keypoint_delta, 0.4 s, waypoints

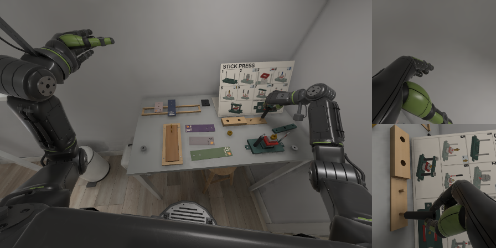R 448 469 492, 25 90 36, -82 0 57, 5, tips 15 32 125, 16 59 126, 7 45 63, -10 42 56, -22 42 51. L -252 120 419, 61 5 79, 79 -4 -61, 96, tips 15 12 123, 21 -106 124, 4 -106 125, -13 -107 122, -28 -104 102. Base. Camera 577, 0 78 63, 100 0 0

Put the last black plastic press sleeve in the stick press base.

R513417377495500502503500497t501512496i502488496m500499501r500500500l501500500 L500500499501500501501499501 B500500500
